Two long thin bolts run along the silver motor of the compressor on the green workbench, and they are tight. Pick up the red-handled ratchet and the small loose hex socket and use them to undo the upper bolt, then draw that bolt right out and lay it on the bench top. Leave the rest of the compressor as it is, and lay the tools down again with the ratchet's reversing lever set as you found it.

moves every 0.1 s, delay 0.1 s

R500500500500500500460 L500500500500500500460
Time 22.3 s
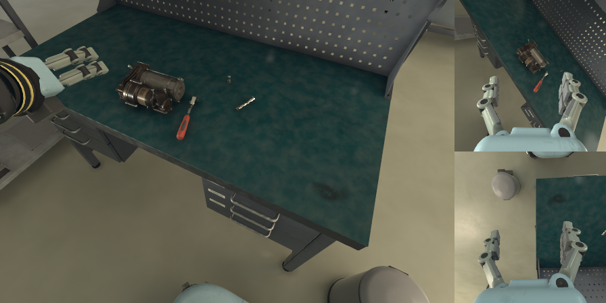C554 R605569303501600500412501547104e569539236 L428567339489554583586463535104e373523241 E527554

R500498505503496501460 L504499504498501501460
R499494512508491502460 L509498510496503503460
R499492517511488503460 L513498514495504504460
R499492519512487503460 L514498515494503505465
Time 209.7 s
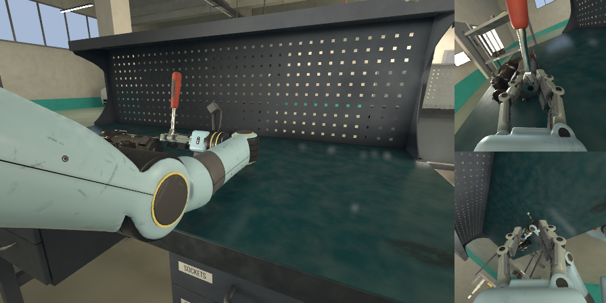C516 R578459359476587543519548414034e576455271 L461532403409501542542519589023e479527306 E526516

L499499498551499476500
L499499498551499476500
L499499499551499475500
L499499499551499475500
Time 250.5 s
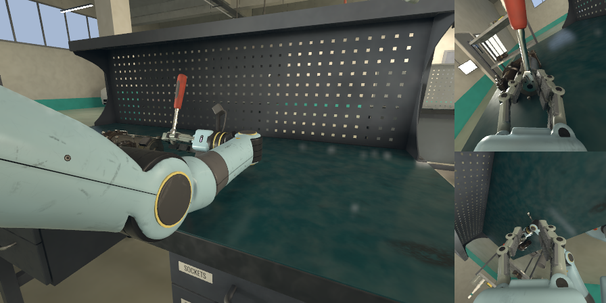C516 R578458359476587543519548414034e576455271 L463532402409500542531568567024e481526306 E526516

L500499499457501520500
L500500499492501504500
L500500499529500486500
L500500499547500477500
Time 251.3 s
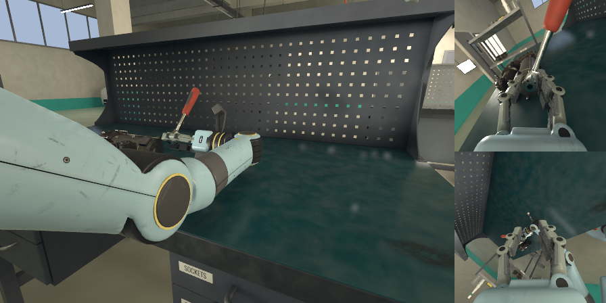C516 R578459359476587543519548414034e576455271 L463532402409500542540532586028e480527306 E526516

L501498499555500473490
L501498500555500473490
L501498500555500473490
L501497499555499473490
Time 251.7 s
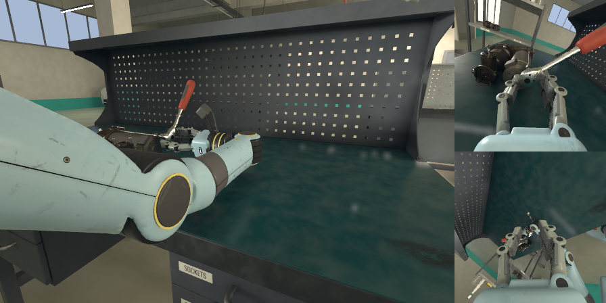C516 R578459359476587543519548414034e576455271 L463533402410500543537452579027e481527306 E526516

L499496499554499474493
R499498498 L498496499536500483500
R499499499 L495498499
R498499499
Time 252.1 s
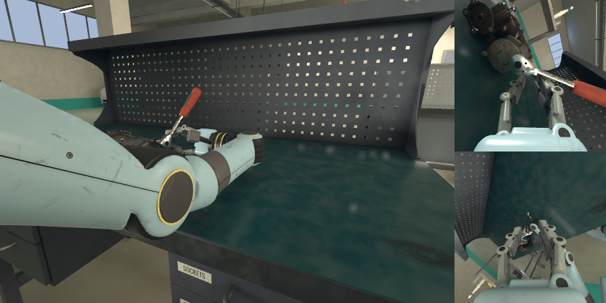C516 R578458359476587543519548414034e576455271 L464532402410500543517408535018e480527306 E526516

R498499499
R500499498
hold
L498499500
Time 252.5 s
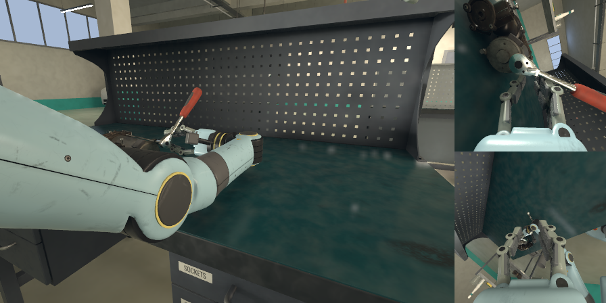C516 R578459359476587543519548414034e576455271 L464532402410500543516407534018e480527306 E526516

R499499499
R499499499
R500499499 L500499499500500500500
hold
hold
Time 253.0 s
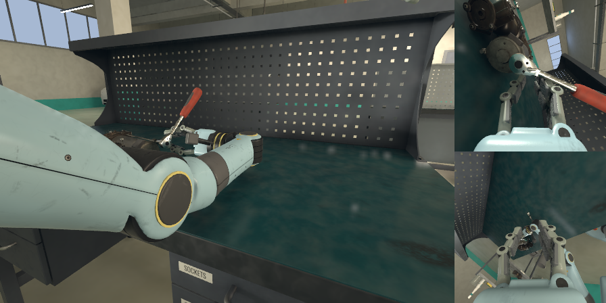C516 R578459359476587543519548414034e576455271 L464532402410500543516407534018e481527306 E526516

hold
hold
L500501498494500501500
L500504497487500501500
L501506496485500501500
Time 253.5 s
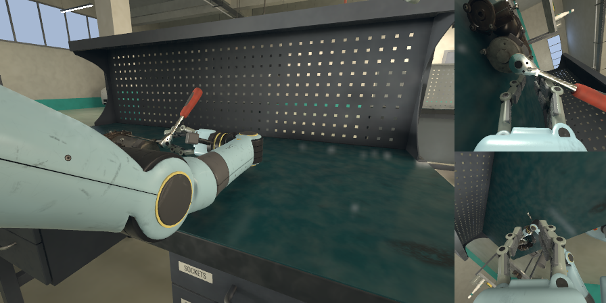C516 R578459359476587543519548414034e576455271 L464533402410502543517410540018e481527305 E526516

L501507496485500501500
L501507496485500501500
L500507496485501502500
L500507496485501501500
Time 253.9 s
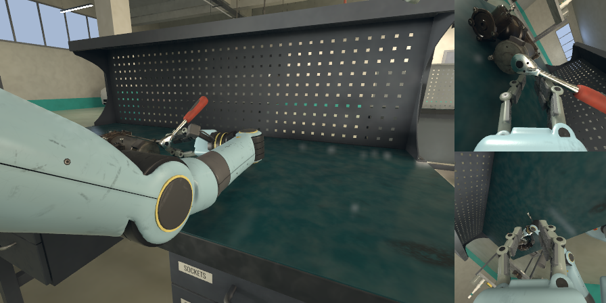C516 R578459359476587543519548414034e576455271 L464536400410510541518421559018e481528305 E526516

L500507496485501501500
L500506495485501501500
L499506495485502501500
L499506495485502501500
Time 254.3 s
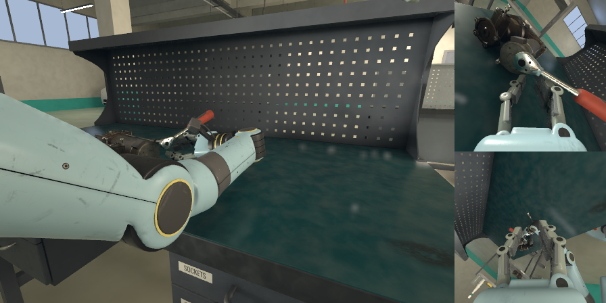C516 R578459359476587543519548414034e576455271 L465540399410518540521438575018e481529304 E526516

L498505494486502501500
L498504494486502500500
L497504494486503500500
L497503494486503501500
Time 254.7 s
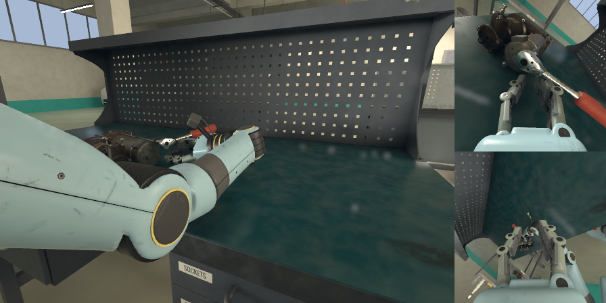C516 R578459359476587543519548414034e576455271 L465542397411526539525456586018e480531302 E526516

L496502494486503501500
L496501494486503501500
L496500494487504503500
L496499495487504504500
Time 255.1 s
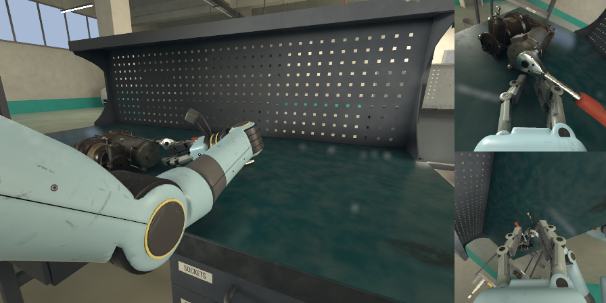C516 R578459359476587543519548414034e576455271 L463544394413532537530476592018e478534301 E526516

L496498495489503504500
L497498497493502503500
L498500499
L499500500
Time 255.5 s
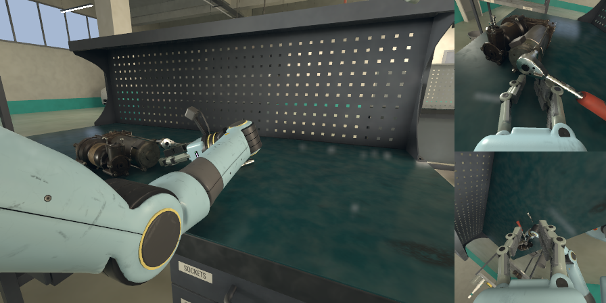C516 R578458359476587543519548414034e576455271 L462544393413532536536491593018e478535300 E526516

hold
hold
hold
L501498498
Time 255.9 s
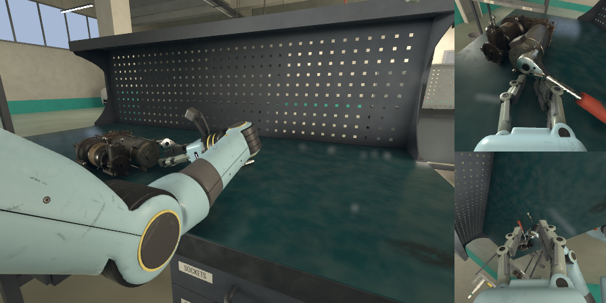C516 R578459359476587543519548414034e576455271 L462544393413532537536491593018e478535300 E526516

L503498496
L505498495
L507500494
L508500493
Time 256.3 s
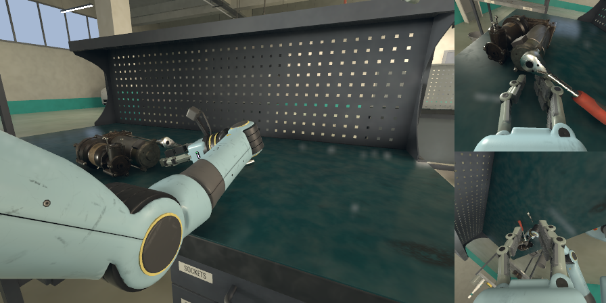C516 R578458359476587543519548414034e576455271 L464544391413532537535490593018e479536299 E526516

L509498492
L511496491
L513494489
L515492488
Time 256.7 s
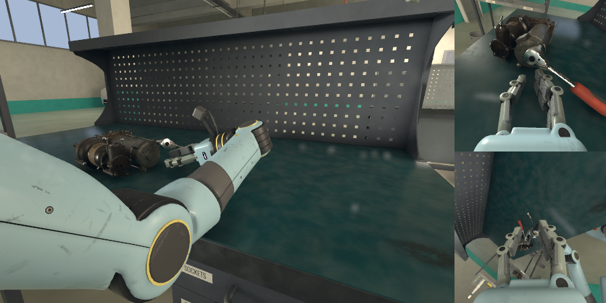C516 R578459359476587543519548414034e576455271 L469543387413533537535491593018e482536296 E526516

L515490488
L509492492
hold
hold
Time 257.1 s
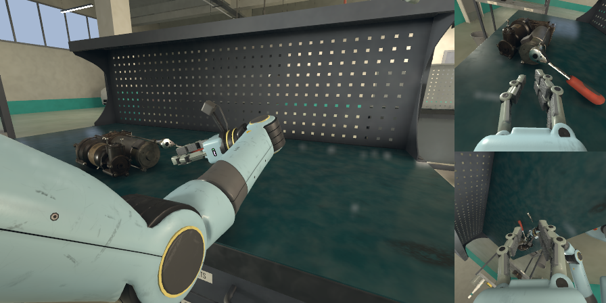C516 R578459359476587543519548414034e576455271 L473540384413533537535491593018e485536294 E526516

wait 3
L500500500
hold
L500500500
L500500500
hold
hold
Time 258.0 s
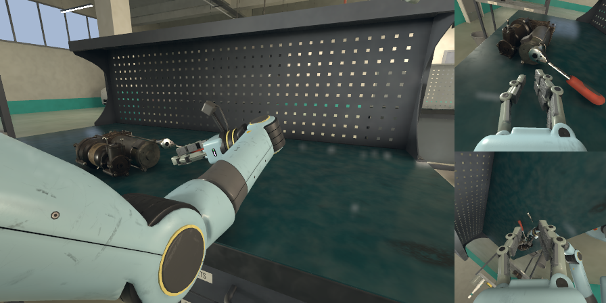C516 R578459359476587543519548414034e576455271 L473540384413532536535490593018e485536294 E526516

R500497499 L500497499
R499491498e499491498 L500491499e500491500
R499483498e498481496 L500483500501500500500e500481500
R499475498e497469493 L500476500e499474500
R499472499e496458489 L499474499e499473500
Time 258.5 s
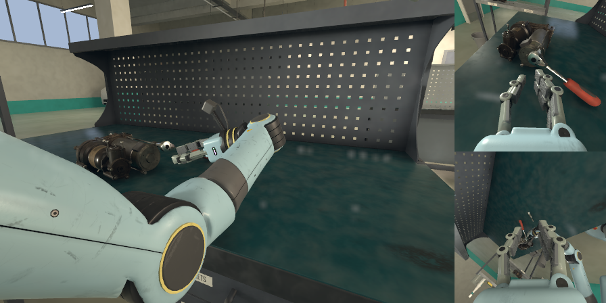C516 R573461365476587543520548415034e571454276 L468542391412532536535490593018e480537301 E526516

R500471500e494445484 L500471499e500472500
R500473500e494447485 L500474499e500472500
R500476499e496462490 L500477499e499473500
R500475499501500499500e497471494 L500478500e499474500
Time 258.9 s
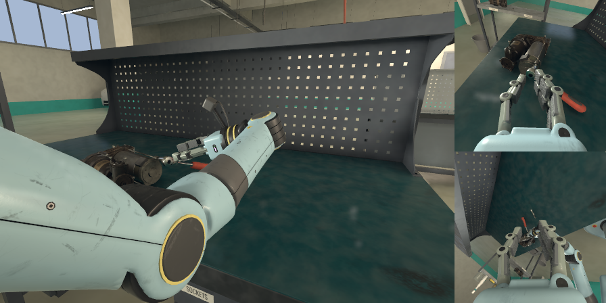C516 R574456363476587544519548415034e570441268 L470538389413532537535490593018e481532299 E526516

R499473498e497473495 L500478500e499473500
R498468496501500499500e497473495 L500477499e499473500
R498468496e498474495 L500478499e499474500
R499473497e498475496 L500483500e499474500
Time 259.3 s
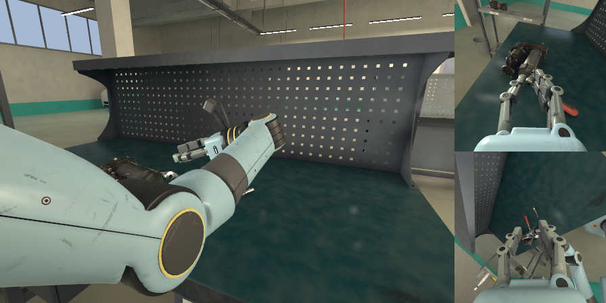C516 R571453361477586545520550416034e567438266 L467537388413532536535490593018e478529298 E526516

R499483498500500500500e499481497 L500489500e499480500
hold
L500500499
hold
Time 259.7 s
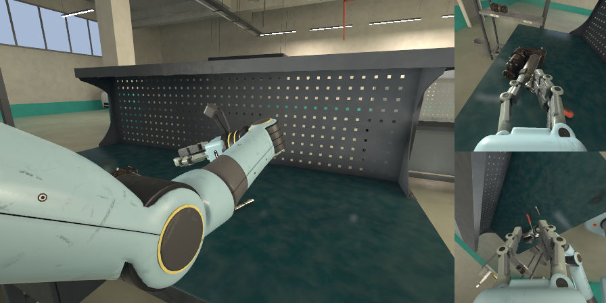C516 R576459360477586546519550416034e571444265 L472545388413532537536490593018e482535298 E526516

hold
hold
L501501501501497493522
L502504502502494486500
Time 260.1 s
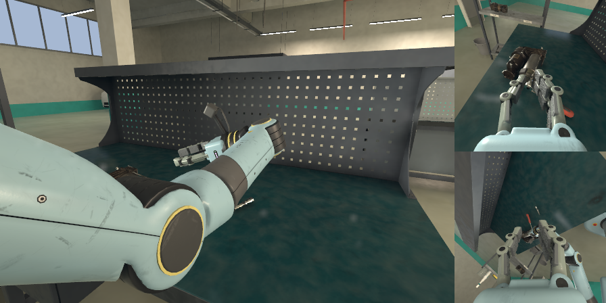C516 R576458360477586546519550416034e570444265 L472545388413533537535489593018e482534299 E526516

L502505502503493484500
L503505502503494484500
L503505502503494483500
L503505503503493483500
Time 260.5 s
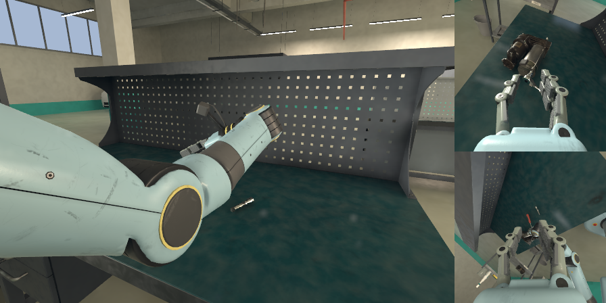C516 R576458360477586546519550416034e570444265 L473548389420551531522478595040e481530303 E526516

L504506503503492484500
L504505503503492484500
L503505503503493484500
L503505503502493484500
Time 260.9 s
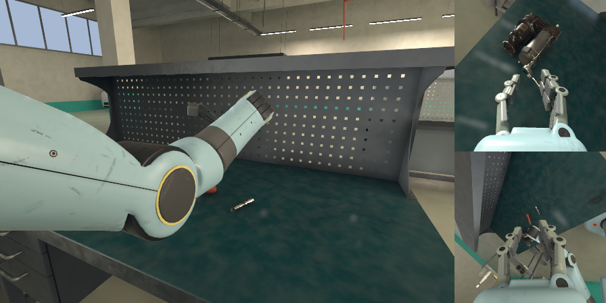C516 R576458360477586546519550416034e570444265 L475550391431568525505471595040e478527307 E526516

L503505503502492484500
L504504503502492484500
L504504503502492484500
L504504503502492484500
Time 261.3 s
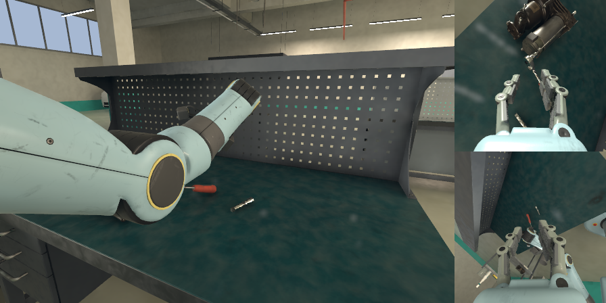C516 R576458360477586546519550416034e570444265 L476553392446582520487468594040e474525310 E526516

L504503503502491484500
L505502503502491484500
L505502503501492484500
L504502503501492484500
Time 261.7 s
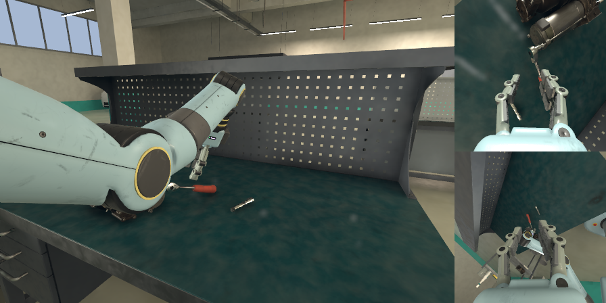C516 R576458360477586546519550416034e570444265 L479554394465592517468471590040e469524313 E526516

L502502503501491484500
L502503503500491484500
L499503503500491485500
L496503504500491485500
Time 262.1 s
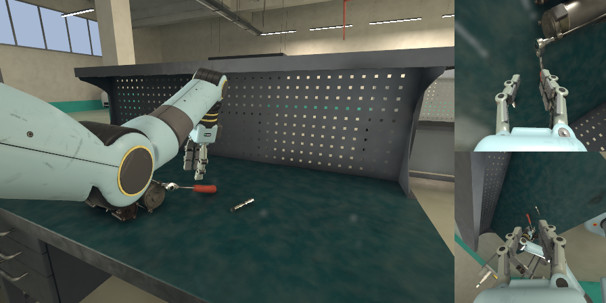C516 R576458360477586546519550416034e570444265 L480556395485598515451480585040e462524315 E526516

L493504505500491485500
L489504506500490485500
L485505506500490485500
L482505506500489486500
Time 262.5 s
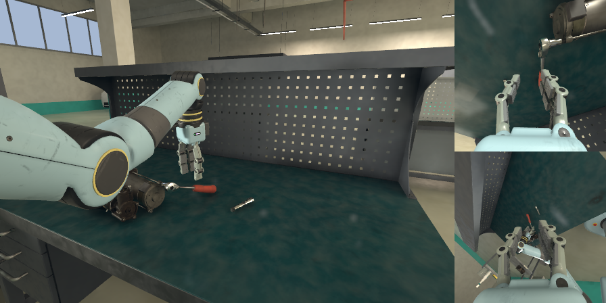C516 R576458360477586546519550416034e570444265 L476558398505599514436492577040e452526316 E526516

L480504507500488486500
L479503507500489487500
L486501504500494492500
L495500501500498497500
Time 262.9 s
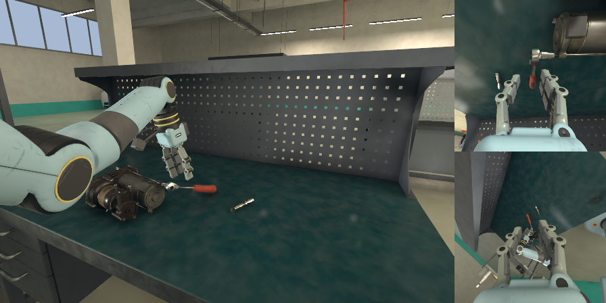C516 R576458360477586546519550416034e570444265 L468559401521596516425506565040e441527316 E526516

hold
hold
L503508503498500503488
L507517506495500505500
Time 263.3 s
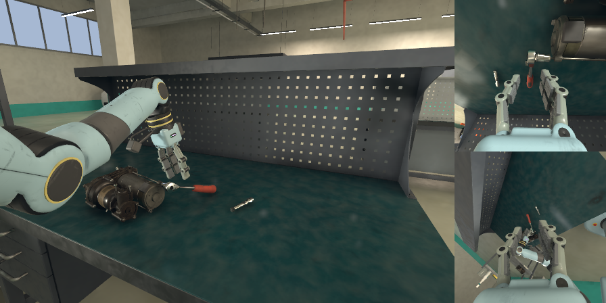C516 R575458360477586546519550416034e570444265 L467560401522596516424506565040e442526317 E526516

L510521507494501505500
L508519506495501505500
L505516503497500504500
L503512501499500502500
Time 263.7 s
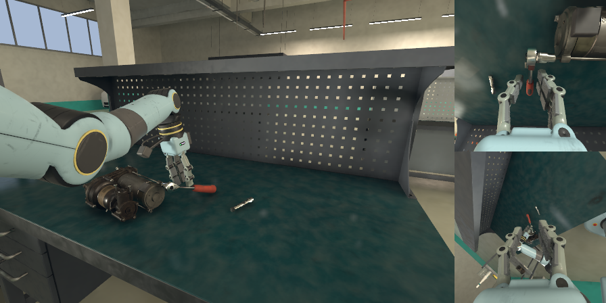C516 R576458360478586546519550416034e570444265 L471568404516598508424507565028e450516321 E526516

L501507500
hold
hold
L500499500500500500472
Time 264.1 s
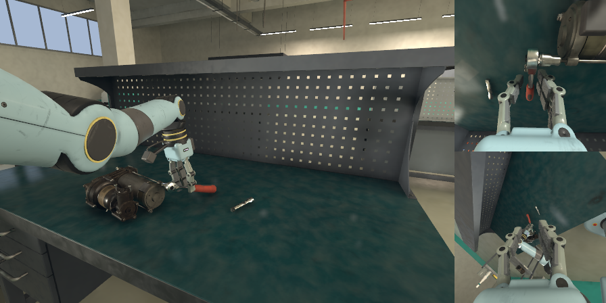C516 R576458360477586546519550416034e570444265 L472571404515599507424506565028e451516321 E526516

hold
hold
hold
L500499499
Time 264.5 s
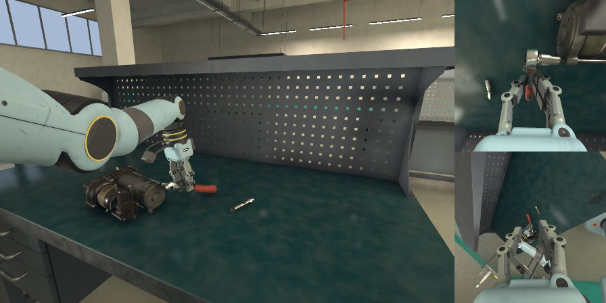C516 R576458360477586546519550416034e570444265 L471571404514599507424506565010e451516321 E526516

hold
hold
hold
L501498498502503499500
L501497497503505497500
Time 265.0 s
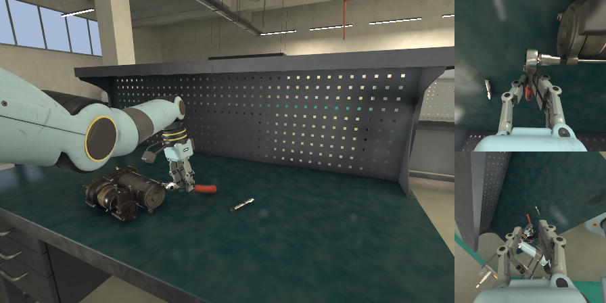C516 R576458360477586546519550416034e570444265 L471571404515599507424506565009e451517321 E526516

L502497497
L503498496
L505498495
L506498495
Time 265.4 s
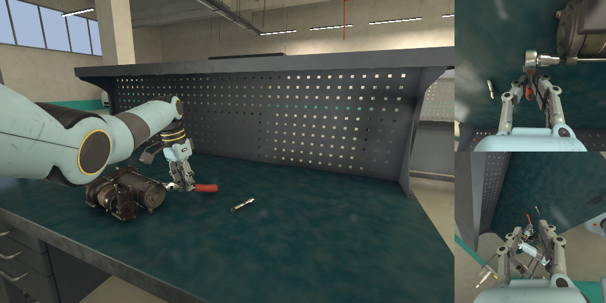C516 R576458360477586546519550415034e571444264 L472571403517598509427506568009e450520319 E526516

L507498495
L503499497
L502499498
hold
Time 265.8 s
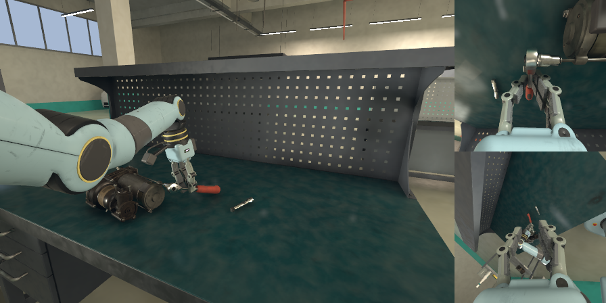C516 R576458360477586546519550416034e570444265 L474571402517598509427507568009e450522319 E526516

hold
hold
L502499499
L503499497
L505498496
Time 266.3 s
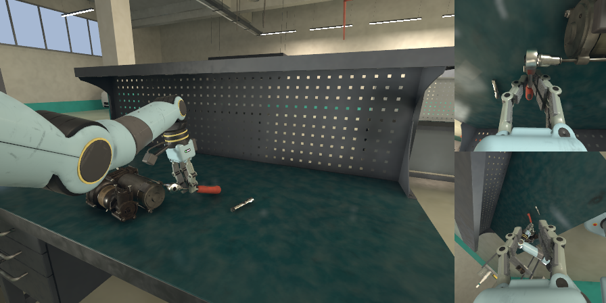C516 R575458360477586546519550416034e570444265 L475571401517598509427507568009e450522318 E526516

L505498496
L504499498500497500500
L502500501500494500500
L501499502501492500500
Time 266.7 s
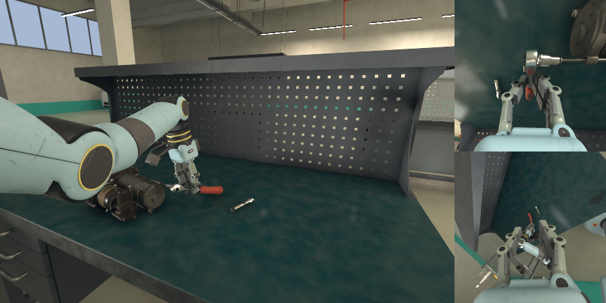C516 R576458360477586546519550416034e570444265 L476571401517598510424507565009e451523318 E526516

L501499501501493500500
L503499498500496500500
L504499496
L506499494
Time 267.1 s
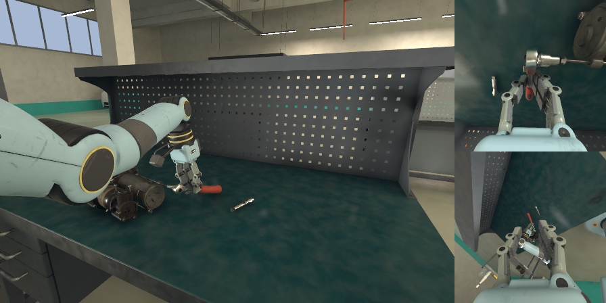C516 R576458360477586546519550416034e570444265 L478571401516598511420506560009e452525317 E526516

L507498494
L505498496
hold
L500499499
